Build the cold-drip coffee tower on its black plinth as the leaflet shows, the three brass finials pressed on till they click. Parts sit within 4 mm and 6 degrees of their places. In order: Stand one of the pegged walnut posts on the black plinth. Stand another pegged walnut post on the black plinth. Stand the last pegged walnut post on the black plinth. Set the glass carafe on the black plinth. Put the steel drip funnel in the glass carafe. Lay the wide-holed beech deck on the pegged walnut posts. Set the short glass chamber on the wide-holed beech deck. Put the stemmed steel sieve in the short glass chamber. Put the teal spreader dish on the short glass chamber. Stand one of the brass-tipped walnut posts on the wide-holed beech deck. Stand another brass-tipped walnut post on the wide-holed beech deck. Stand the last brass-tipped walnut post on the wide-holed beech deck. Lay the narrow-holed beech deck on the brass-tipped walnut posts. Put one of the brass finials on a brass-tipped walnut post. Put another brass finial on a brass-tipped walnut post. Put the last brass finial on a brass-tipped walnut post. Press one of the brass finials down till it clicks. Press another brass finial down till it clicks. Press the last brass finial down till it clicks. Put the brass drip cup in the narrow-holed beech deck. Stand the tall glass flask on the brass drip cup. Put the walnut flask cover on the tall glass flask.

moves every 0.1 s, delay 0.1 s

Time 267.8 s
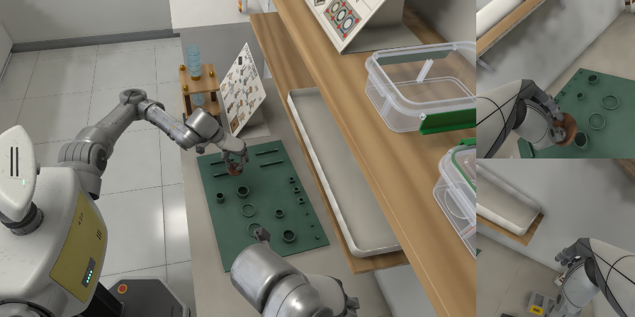C552 R540668294500600500600500501104t509490633i525612635m507613635r489613631e475653225 L500739437501600500400501506010t516463634i526437635m507436635r489453560e402711486

L487467545501492499500t500489497
L486467545501492500500t500489497e480488503
L486467544500492500500t500489497e484493501
L485466544501491500500t500489497
L483466543501491500500t500489497
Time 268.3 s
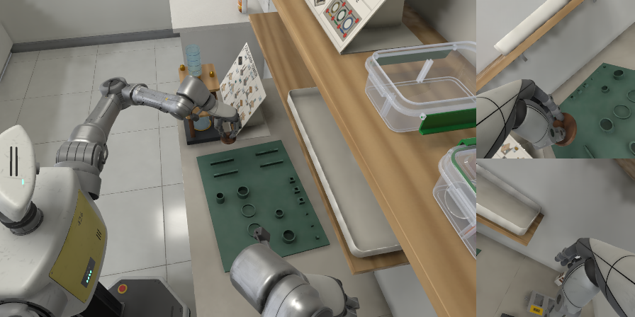C552 R540668294500600500600500501104t509490633i525612635m507613635r489613631e475653225 L494723461502600500400502492010t516463634i526437635m507436635r489453560e388702489

L482466543501491500500t500489497
L482465543501491500500t500489497
L482464542501490500500t500489497
L481464541501490500500t500489497
L480464540501490500500t500489497
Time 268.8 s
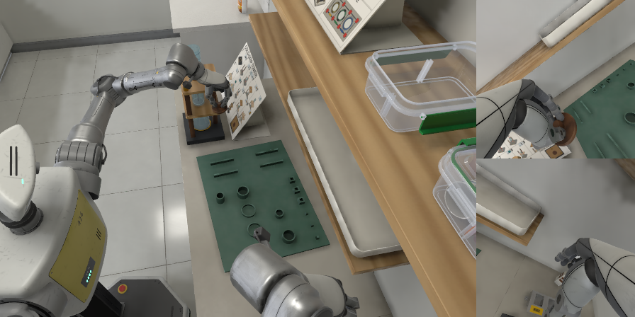C552 R540668295500600500600500501104t509490633i525612635m507613635r489613631e475653225 L485705483503600501403503477010t516463634i526437635m507436635r489453560e382700489

L479464540501490500500t500489497
L478464540501490500500t499489497
L478464541501490500500t499489497
L478465541501490500500t499489497
L477467542501491500500t499489497
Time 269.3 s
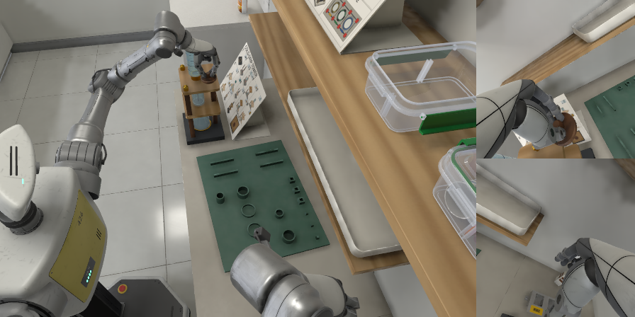C552 R540668295500600500600500501104t509490633i525612635m507613635r489613631e475653225 L474687505504600501408504460010t516463635i526437635m507436635r489453560e382694490

L477469543501491500500t499489497
L476473545501492501500t499489497
L476478546501493501500t499489497
L478488544501495500500t499489497
L482497538501497500500t499489496
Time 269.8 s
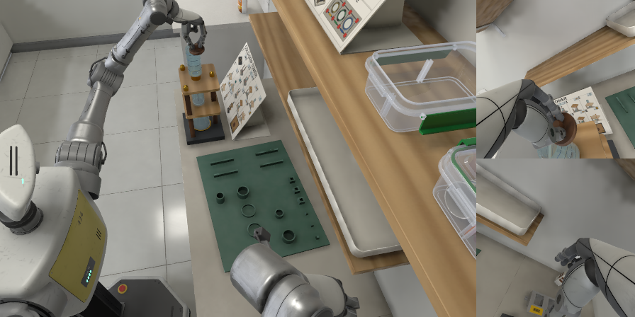C552 R540668294500600500600500501104t509490633i525612635m507613635r489613631e475653225 L463672527504600502415504448010t516463635i526437635m507436635r489453560e383686490

L489508523t499489496e496502499
L495514509t499489497e495508499
L498511500t499489497e495508499
L499504498t499489497
Lt499489497
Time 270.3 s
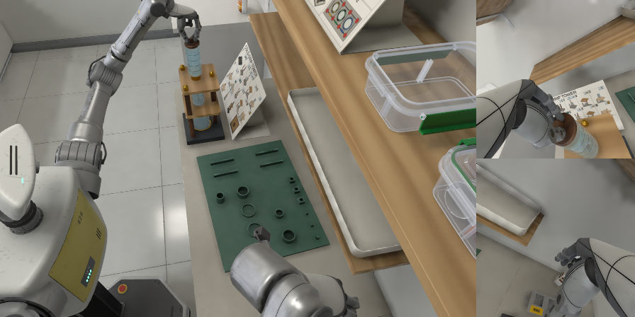C552 R540668295500600500600500501104t509490633i525612635m507613635r489613631e475653225 L458675538504600502416505446010t516463634i526437635m507436635r489453560e382687490

Lt499489497
L498499499t499489497
Lt499489497
L498498498t499489497
Lt499489497
L498498498t499489496
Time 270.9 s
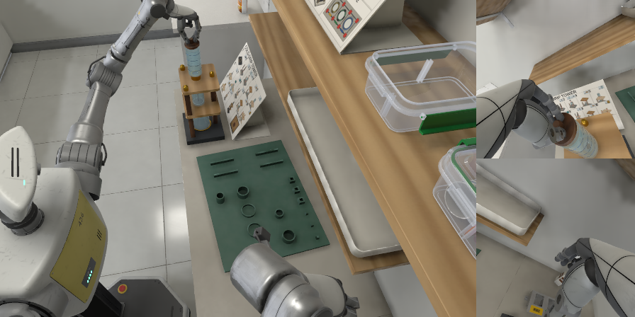C552 R540668295500600500600500501104t509490633i525612635m507613635r489613631e475654225 L458675538504600503416505446010t516463635i526437635m507436635r489453560e382687490

L498499498t499489496
Lt499489497
Lt499489497
L499499499t499489497
L499500499499500502500t499489497
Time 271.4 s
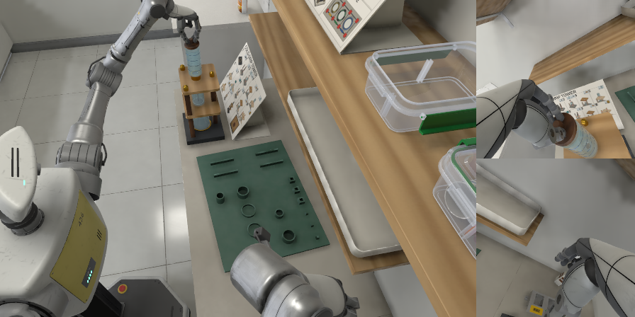C552 R540668295500600500600500501104t509490633i525612635m507613635r489613631e475654225 L458675538504600503416505446010t516463634i526437635m507436635r489453560e382687490

L499501499499500503500t498489497
L500501499498500503500t498489497
L500503499t498489497
L499504499499500501500t498489496
L498505499t498489496
